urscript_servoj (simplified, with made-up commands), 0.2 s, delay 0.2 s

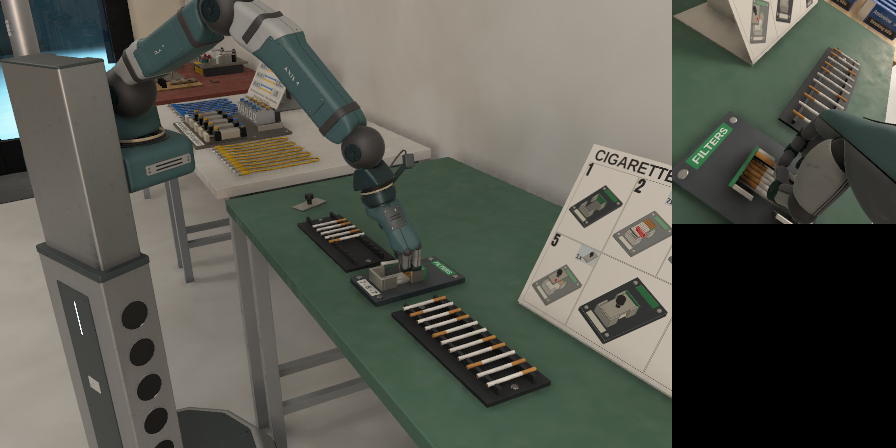R joints 80 55 83 24 40, 198 -611 50, 35 25 -90, -38 -85 -38, 0, tips 18 37 106, 19 53 107, 6 44 69. Torso joints 744. Base. Camera -686 -1253 590, 68 62 -38, 66 -75 -6
servoj([1.4021, 0.9537, 1.4410, 0.4238, 0.7008])
rq_move(255)
set_thumb([0.018, 0.037, 0.106])
set_index([0.019, 0.053, 0.107])
set_middle([0.006, 0.044, 0.069])
set_torso([0.744])
set_base([0.000, 0.000, 0.0000])

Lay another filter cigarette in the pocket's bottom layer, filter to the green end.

servoj([1.4028, 0.9676, 1.4369, 0.4114, 0.7018])
set_index([0.019, 0.052, 0.106])
